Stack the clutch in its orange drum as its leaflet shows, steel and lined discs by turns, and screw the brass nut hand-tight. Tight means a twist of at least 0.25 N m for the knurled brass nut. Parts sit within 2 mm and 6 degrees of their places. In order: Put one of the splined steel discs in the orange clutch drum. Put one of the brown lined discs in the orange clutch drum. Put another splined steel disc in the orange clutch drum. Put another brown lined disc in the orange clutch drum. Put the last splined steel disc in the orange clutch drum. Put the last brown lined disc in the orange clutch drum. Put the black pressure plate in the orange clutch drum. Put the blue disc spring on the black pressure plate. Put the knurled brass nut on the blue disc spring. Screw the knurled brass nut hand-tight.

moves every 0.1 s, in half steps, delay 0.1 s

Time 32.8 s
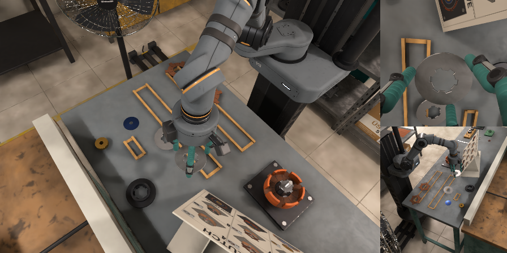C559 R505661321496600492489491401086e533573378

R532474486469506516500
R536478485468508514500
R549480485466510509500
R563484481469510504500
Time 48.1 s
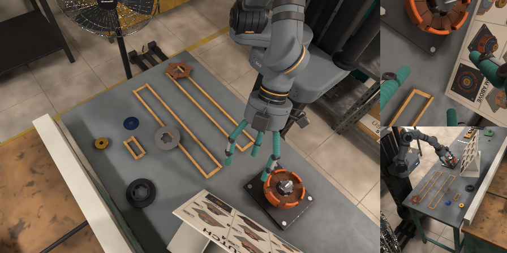C559 R541662317486588454551467421101e551566401

R403502547503518506500
R404504549503518506500
R406506549505518507500
R406508549510518501500
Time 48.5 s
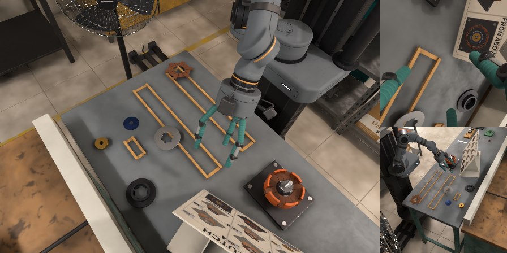C559 R517663329475587458540470413101e546566408

R408512548515516496500
R419516543522514489500
R434516537527512484500
R449516529527510480500
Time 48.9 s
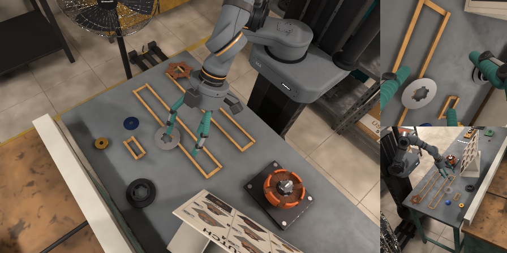C559 R500666338475592471530479407101e539566407

R460516525526508475500
R464516523526506475500
R467518522526506475500
R471522518524506475500
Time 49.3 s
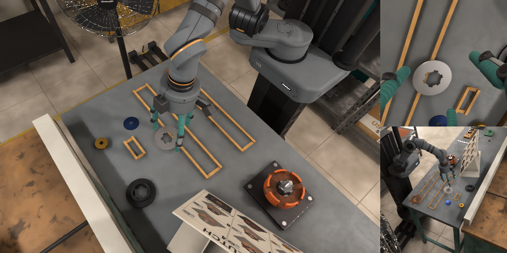C559 R491669344492599491522493403101e528572396

R475526517522504475500
R482530516519502480500
R486532510512502488500
R494520503
